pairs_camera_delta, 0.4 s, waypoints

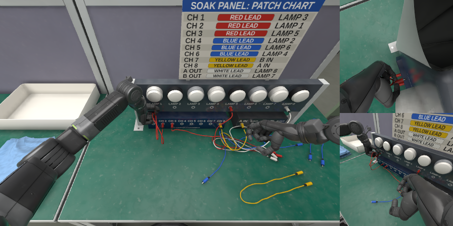R 275 110 522, -46 73 50, -30 -66 69, 13, tips 17 27 106, 17 67 107, 6 44 74, -10 40 66, -22 39 59. L -59 6 744, 76 13 64, 56 -63 -53, 0, tips 17 -35 107, 19 -56 108, 7 -45 63, -10 -43 56, -23 -42 51. Base. Head 0 47. Camera 1485, 0 -68 -73

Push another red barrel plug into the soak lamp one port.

R: position x=+0 y=+0 z=+0 thumb thumb_x=+0 thumb_y=-1 thumb_z=+0 index index_x=+0 index_y=+0 index_z=+0 middle middle_x=+0 middle_y=+0 middle_z=+0 ring ring_x=+0 ring_y=+0 ring_z=+0 little little_x=+0 little_y=+1 little_z=-1 | L: position x=+1 y=-4 z=-1 rotation rx=+0.0 ry=-0.1 rz=+0.0 grip=+1 thumb thumb_x=+2 thumb_y=-11 thumb_z=-6 index index_x=+2 index_y=+10 index_z=-6 middle middle_x=+0 middle_y=+0 middle_z=+0 ring ring_x=+0 ring_y=+1 ring_z=+0 little little_x=+0 little_y=+0 little_z=+0 | base forward=+0 left=+0 turn_left=+0.0
